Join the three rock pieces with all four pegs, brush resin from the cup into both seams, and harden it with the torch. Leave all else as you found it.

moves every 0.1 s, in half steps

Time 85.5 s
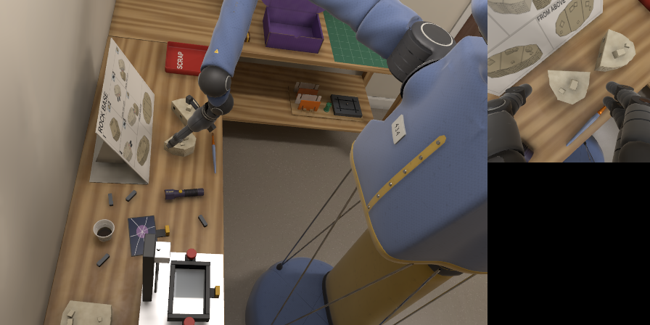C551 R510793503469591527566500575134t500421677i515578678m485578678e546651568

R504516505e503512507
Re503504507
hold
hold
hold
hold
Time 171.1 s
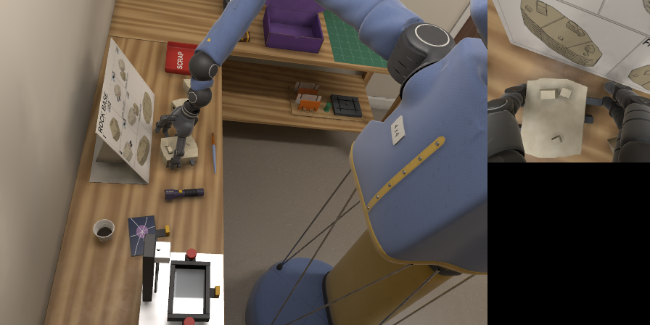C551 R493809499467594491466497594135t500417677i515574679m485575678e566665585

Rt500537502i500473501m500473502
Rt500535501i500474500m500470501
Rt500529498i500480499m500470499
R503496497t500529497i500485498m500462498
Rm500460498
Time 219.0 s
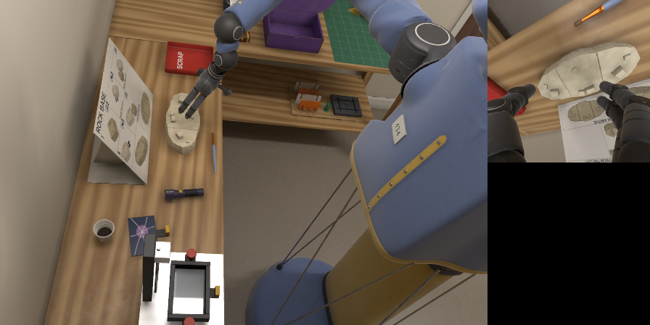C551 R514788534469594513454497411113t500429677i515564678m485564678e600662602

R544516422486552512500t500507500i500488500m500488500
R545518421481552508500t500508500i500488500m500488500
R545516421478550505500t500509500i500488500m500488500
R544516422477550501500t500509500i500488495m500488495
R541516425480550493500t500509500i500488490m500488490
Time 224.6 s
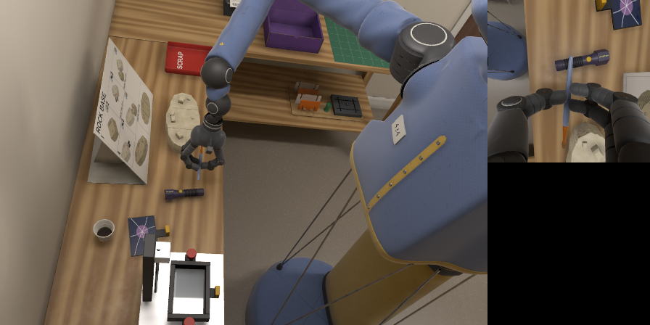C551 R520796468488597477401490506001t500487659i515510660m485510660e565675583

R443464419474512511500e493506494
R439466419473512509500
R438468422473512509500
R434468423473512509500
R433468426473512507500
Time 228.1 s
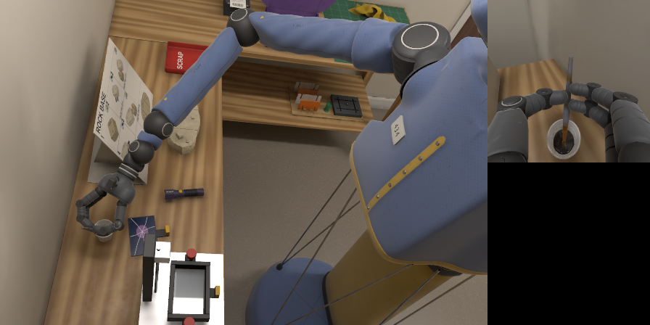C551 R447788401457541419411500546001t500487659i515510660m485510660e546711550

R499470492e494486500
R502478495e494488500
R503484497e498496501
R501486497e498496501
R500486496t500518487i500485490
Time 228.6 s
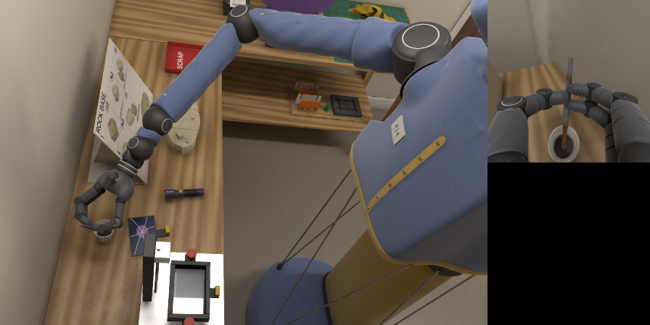C551 R447783400458541419411500546001t500487659i515510660m485510660e545708551

R500486496
R500486496
R500486496
R502486495
R502486495
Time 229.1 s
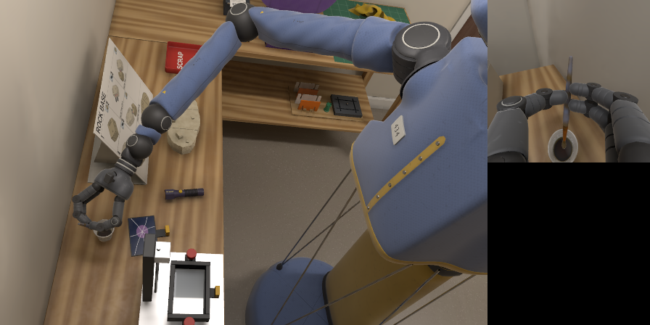C551 R446779399458541419411500546001t500487658i515510660m485510660e545707551

R501486497
R500482496
R500470494
R503458497e496482506
R521462520e510472529
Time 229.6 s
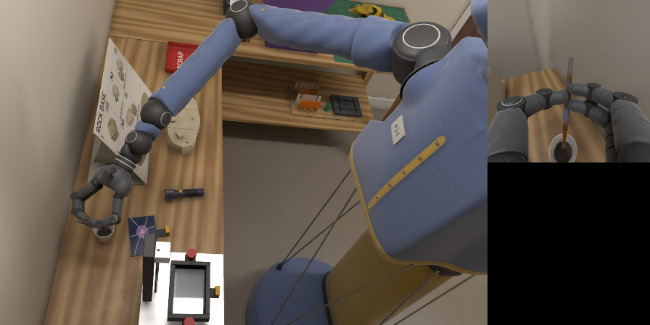C551 R446773398458541419411500546001t500487658i515510660m485510660e544704552

R540472546502500499500
R559486569504500498500
R567496579504500498500
R571504583506500498500e561476570
R569504584505498496500e562470567
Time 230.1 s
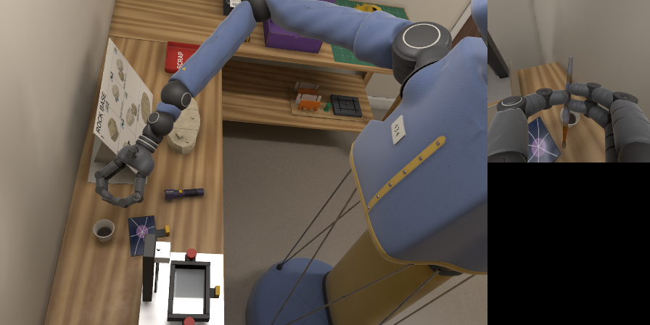C551 R461771417457544421412499547001t500487658i515510660m485510660e557698569

R566502583503498497500e566470566
R565504586504498498500e570470564
R562504589506498498500e571468562
R559504591506500498500e571466557
R553506593505500496500
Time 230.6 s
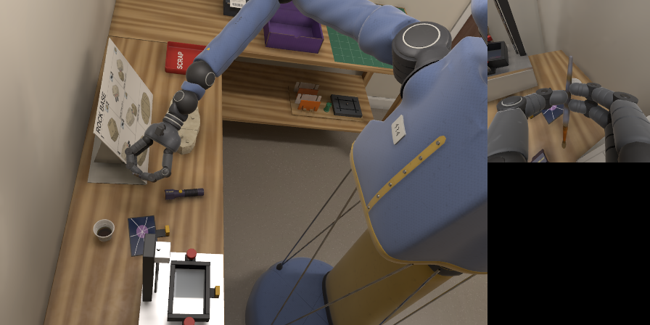C551 R478772441458548423412499547001t500487658i515510660m485510660e576689587

R549504594503498497500
R545504598504498498500
R539504601506498498500
R531504602505500496500e565458536
R525504604505500496500e560460531
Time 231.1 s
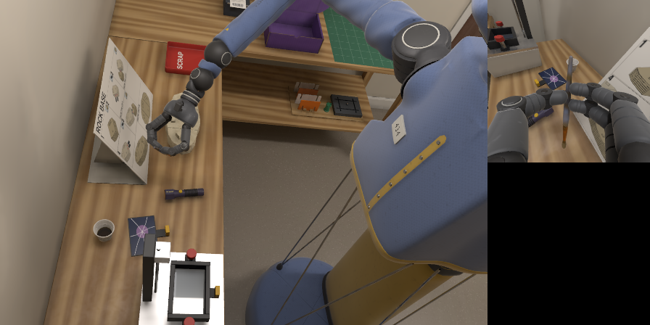C551 R489774468460552425412500547001t500487658i515510660m485510660e596679599

R521504604506500498500e559464528
R518504603506498498500e556466525
R516502593
R513504579504500498500
R510512550
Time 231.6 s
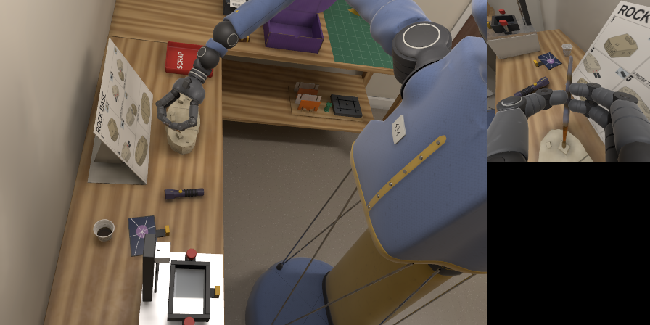C551 R494776495461556427411500546001t500487658i515510660m485510660e610670605

R505516524
R502510506
R502502499m500486493
hold
hold
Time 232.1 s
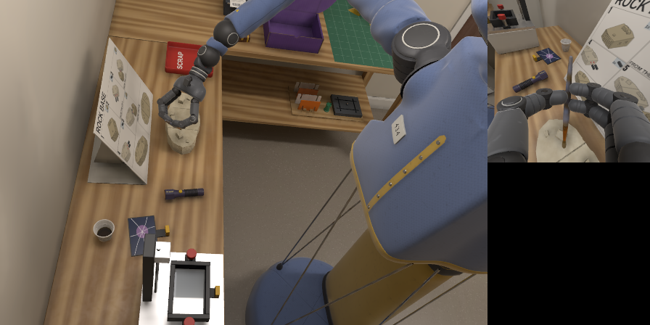C551 R494779498461556427411500547001t500487658i515510660m485510660e611670605

R506508508
R509520516502500499500
R509520516
R506514510
hold
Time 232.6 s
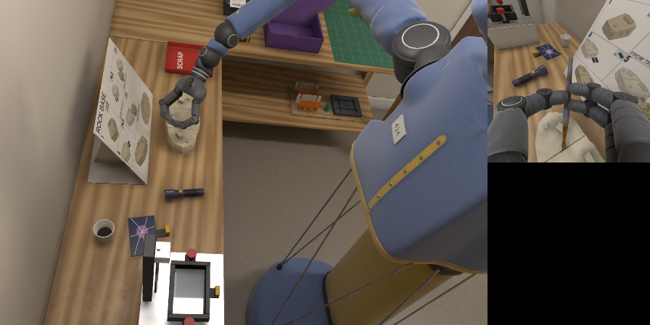C551 R495783501462557427411500547001t500487658i515510660m485510660e611671605

hold
hold
R495500498
R488500498
R486498497
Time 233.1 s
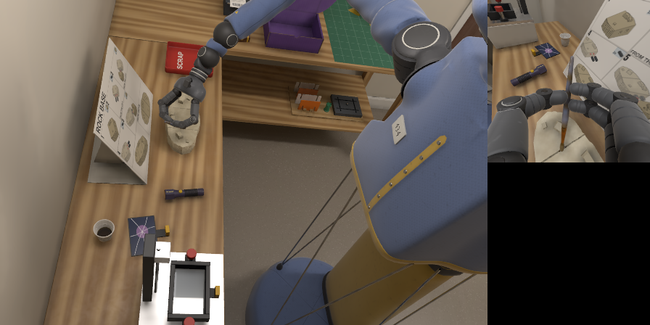C551 R494783502462557428412500547001t500487658i515511660m485510660e610671605

R485498495
R488498496
R488496496
R486496497i500483488
R486498497
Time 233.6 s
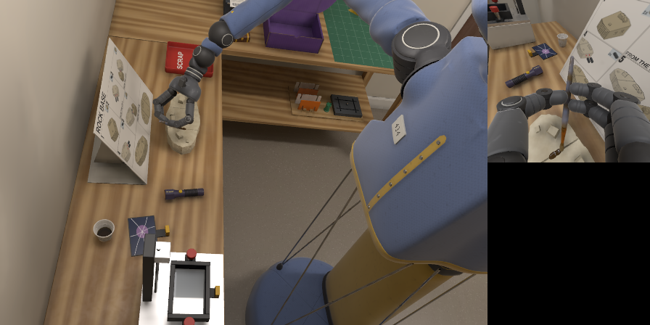C551 R490783502462557428412500547001t500487658i515511660m485510660e607673604

R486498497
R486496497
R485496495
R487498495
R488498496
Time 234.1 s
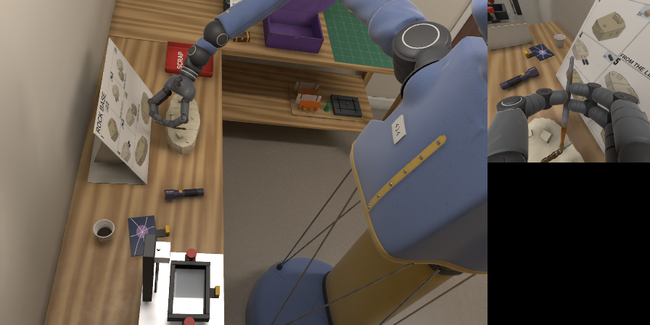C551 R486783501462557427411500547001t500487658i515511660m485510660e605674603

R487498499
R487498499
R488496496
R490480491
R494466481
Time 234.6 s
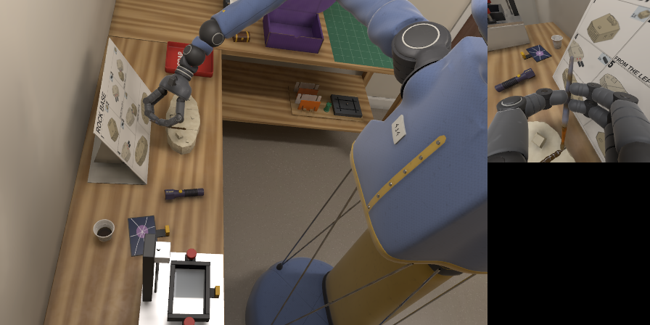C551 R482782501462557427412500547001t500487658i515510660m485510660e603675602

R498466453497500503500e488496496
R499472425495500504500
R499482403
R498488395496500502500
R497488391494500502500
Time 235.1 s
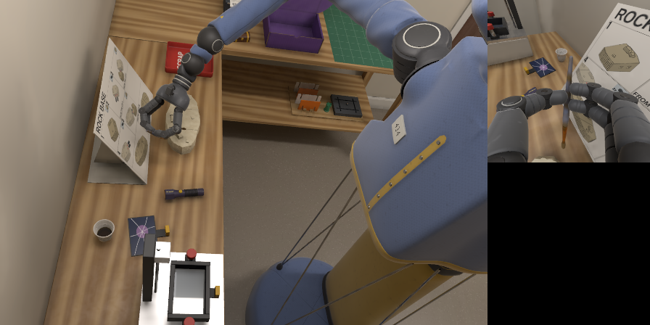C551 R481776481461554426411500547001t500487658i515510660m485510660e596677599

R495490392494500502500e450528473
R488488392495500504500e444526469
R482488393495500504500
R478492394494500502500
R471490397494500502500
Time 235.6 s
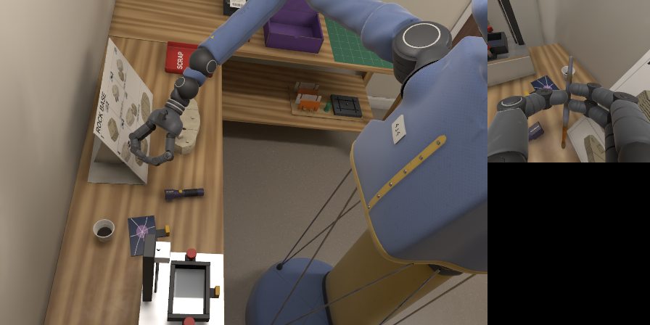C551 R477774452460550423411500546001t500487658i515510660m485510660e581686590

R464490400e435532451
R460490402497500503500e433530447
R454490404495500504500e433530443
R452490405495502504500e436534440
R447488407495502504500e437530437
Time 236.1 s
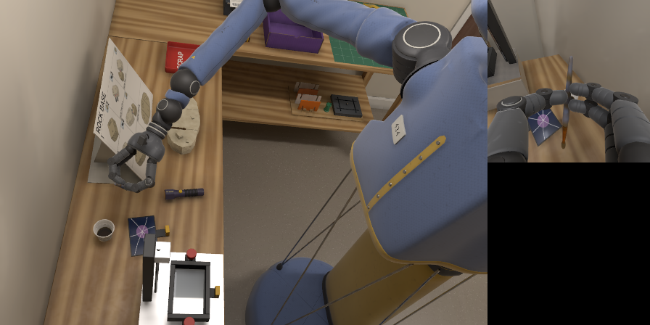C551 R464772426459546421411500546001t500487658i515510660m485510660e562695575

R448490409
R444490411496500502500
R445492412494502502500e443528428
R450500421495502504500
R462514438
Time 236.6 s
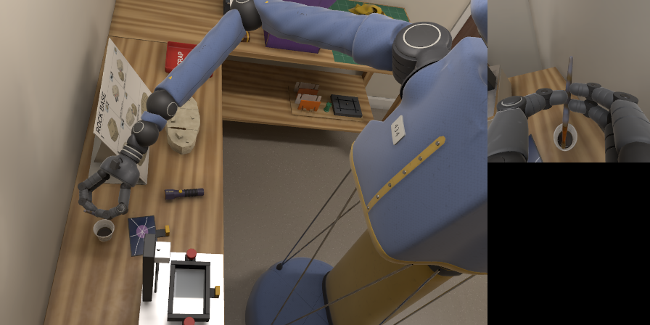C551 R450771404458542419411500546001t500487658i515510660m485510660e546702556

R481538469
R499554498e501530482
R509558511e508526493
R511550511e508524494
R509542505
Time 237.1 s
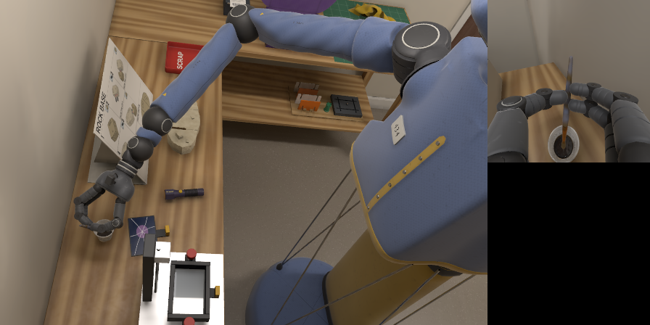C551 R447784400458541419411500546001t500487658i515510660m485510660e545709550

R504530505
R503516503
R503500501
R500482496
R499468492
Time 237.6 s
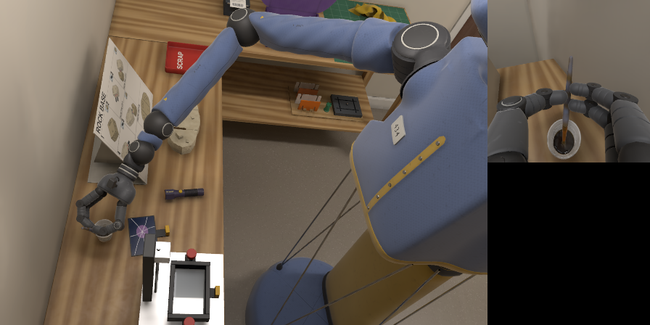C551 R447788400457541419412500547001t500487658i515510660m485510660e546711550

R500470494
R500478496
R500484496
R500484496e493490499
R500486496
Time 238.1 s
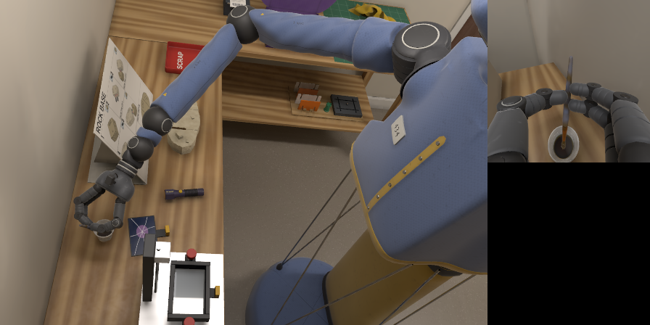C551 R447783400457541419412500547001t500487658i515510660m485510660e545708551

R500486496
R503488497
R503486497
R502486495
R500486496
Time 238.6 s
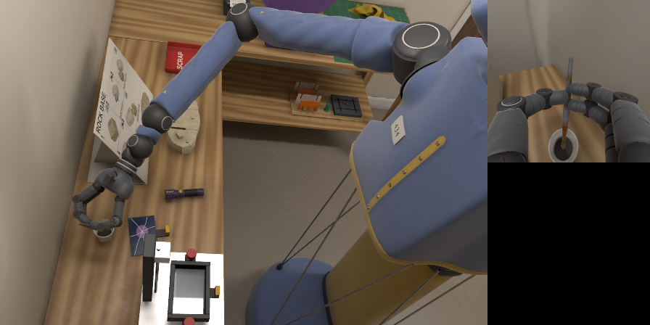C551 R447780399457541419412500547001t500487658i515510660m485510660e545707551

R500486496
R500484496
R501476493
R503466497
R515460511e506478521
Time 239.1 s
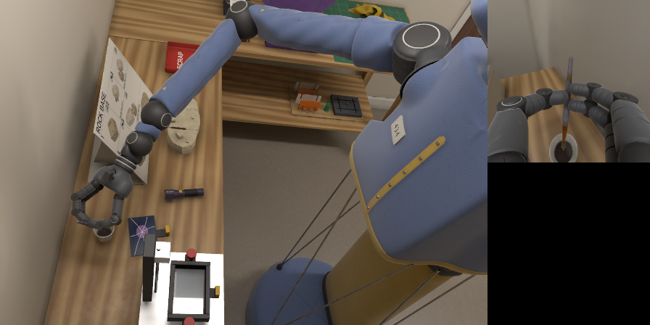C551 R446774398457541419412500547001t500487658i515510660m485510660e544705552

R532464530502500499500e518472538
R552478554504500498500e536474557
R567494570504498498500e554480569
R575502577503498497500e561480570
R574504576503498497500e562478567
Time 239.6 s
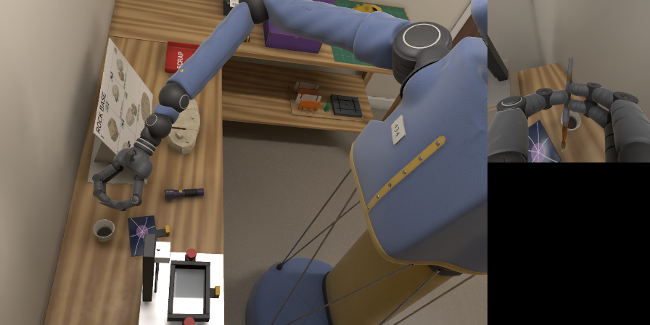C551 R461770414458544421412500547001t500487658i515510660m485510660e555698567

R572502576504500498500e567476568
R570504577506500498500e568472565
R569504580e568470561
R567504580503498497500
R565504584504498498500
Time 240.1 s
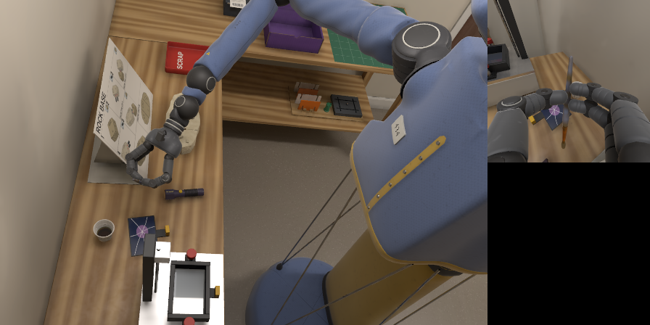C551 R479772435459547422412500547001t500487658i515510660m485510660e574691585

R561502585506498498500
R558502589
R554502590503498497500
R550504592505500496500e571454542
R545502594506500498500
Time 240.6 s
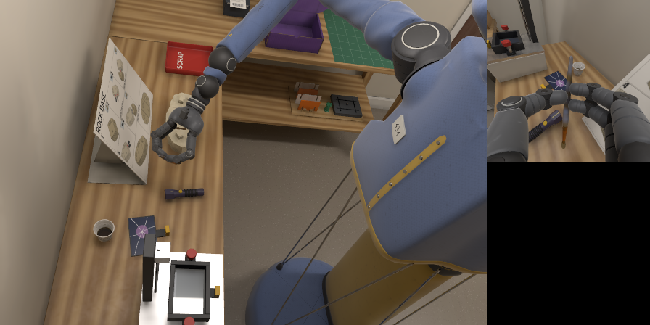C551 R494773460460551424412500547001t500487658i515510660m485510660e595680598

R539502596504498498500
R535504591504498498500
R521502556
R507498517
hold
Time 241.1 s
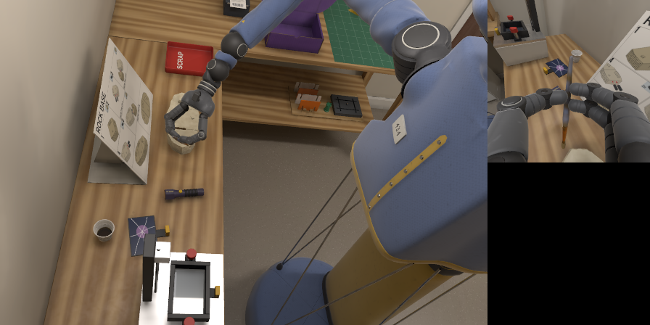C551 R501774479461553425411499546001t500487658i515510660m485510660e608673604

hold
R514500540504500498500
R526502584
R530500594503500497500
R526502574
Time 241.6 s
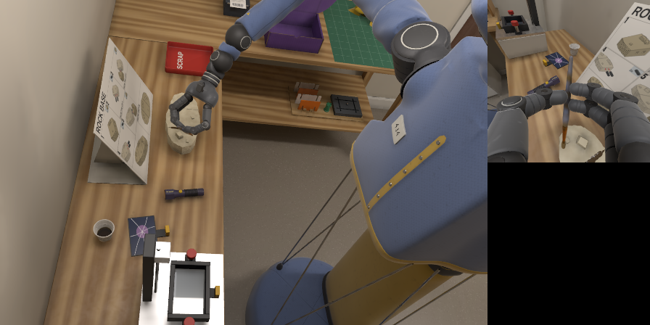C551 R505775492461556426411500546001t500487658i515510660m485510660e617668607

R514510546502500499500
R506518521502500499500
R502512506
hold
hold
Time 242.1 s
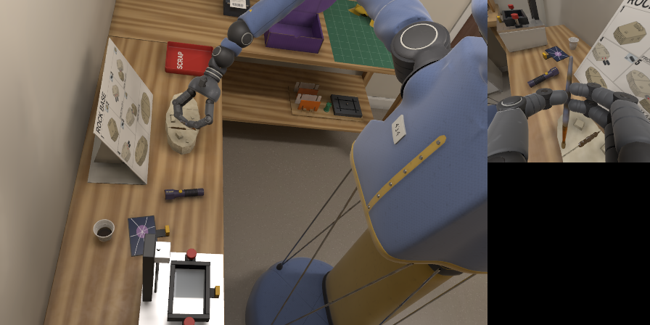C551 R507778499462557427411500546001t500487658i515510660m485510660e619667607

hold
hold
R505512507
R507524512
R509522511
